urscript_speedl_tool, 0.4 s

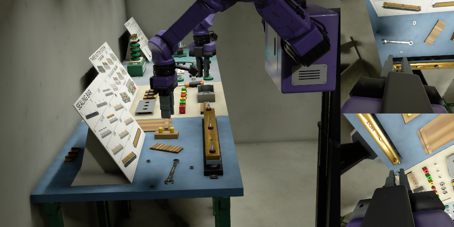R 103 438 1805, 0 100 0, -90 0 43, 15. L -37 453 1390, 0 100 0, 30 0 96, 26. Base. Camera 655, -2 31 95, 100 6 0

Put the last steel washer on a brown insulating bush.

speedl(in_tool([0.000, 0.000, 0.094, 0.00, 0.00, 0.00]), a=5) # right
rq_move(219) # right
speedl(in_tool([0.000, 0.000, 0.096, 0.00, 0.00, 0.00]), a=5) # left
rq_move(185) # left
set_base([0.000, 0.000, 0.000])
